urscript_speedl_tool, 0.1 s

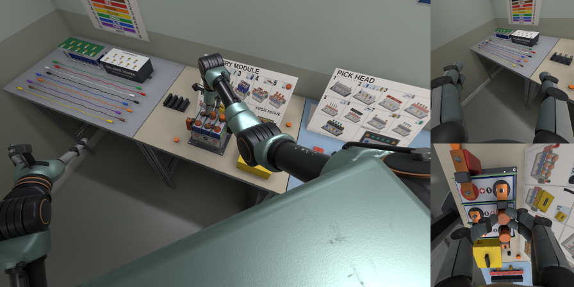R -12 643 540, 0 100 0, 39 0 92, 12, tips 0 -15 144, 12 13 145, -12 16 146. L -445 452 262, -40 37 84, 91 25 32, 126, tips 0 75 145, 12 -74 147, -12 -74 147. Base. Camera 800, 0 86 51, 100 0 0

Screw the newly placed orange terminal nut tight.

speedl(in_tool([0.002, 0.003, 0.000, 0.01, 0.00, 1.66]), a=5) # right
rq_move(254) # right
set_thumb([0.000, 0.000, 0.000]) # right
set_index([0.000, 0.000, 0.000]) # right
set_middle([0.000, 0.000, 0.000]) # right
speedl(in_tool([0.000, 0.000, 0.000, 0.00, 0.00, 0.00]), a=5) # left
rq_move(0) # left
set_thumb([0.000, 0.000, 0.000]) # left
set_index([0.000, 0.000, 0.000]) # left
set_middle([0.000, 0.000, 0.000]) # left
set_base([0.000, 0.000, 0.00])
